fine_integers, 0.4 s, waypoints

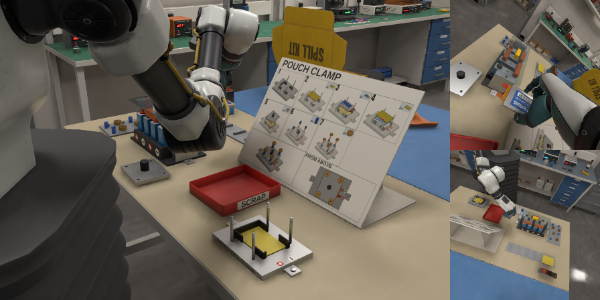R 592 -262 175, 0 0 -100, 86 50 0, 34, tips 15 13 125, 15 78 126, 6 45 63, -10 43 56, -22 42 51. Base. Camera -501 -358 514, 92 6 -40, 6 -100 -1
59217,-26168,17455,-15646,-27235,-17,3365,1526,1284,12457,1519,7809,12554,625,4489,6302,-1023,4306,5616,-2196,4166,5063,0,0,0

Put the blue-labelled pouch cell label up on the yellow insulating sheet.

59215,-26122,17431,-15644,-27230,-23,1966,1663,3166,12169,1692,5945,12247,626,4498,6304,-1056,4249,5599,-2125,4070,5135,-3355,-5014,686
